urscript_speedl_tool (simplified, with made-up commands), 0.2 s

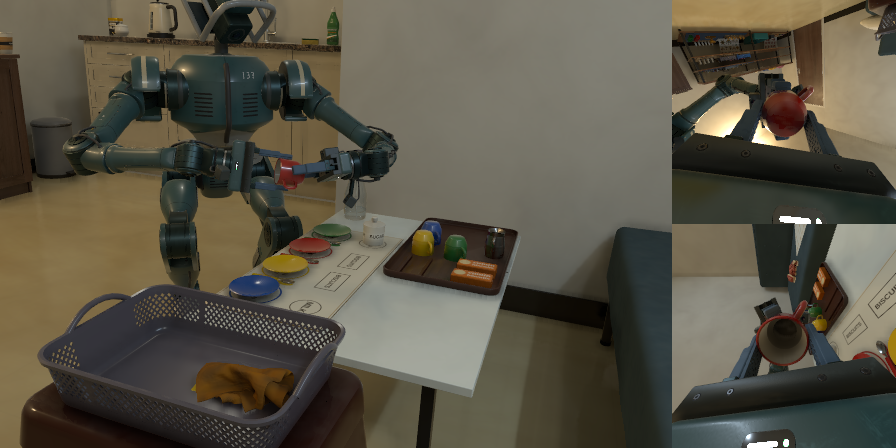R -104 287 1240, 99 12 10, -10 97 -24, 59. L -85 288 1243, -92 6 -40, 35 -39 -85, 58. Base. Camera 543, 1 31 95, 100 -4 0

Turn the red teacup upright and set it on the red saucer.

right: speedl(in_tool([0.000, 0.000, 0.000, 0.00, 0.00, 0.00]), a=5)
right: rq_move(138)
left: speedl(in_tool([-0.003, 0.001, -0.002, 0.00, 0.00, 0.00]), a=5)
left: rq_move(79)
set_base([0.000, 0.000, 0.00])
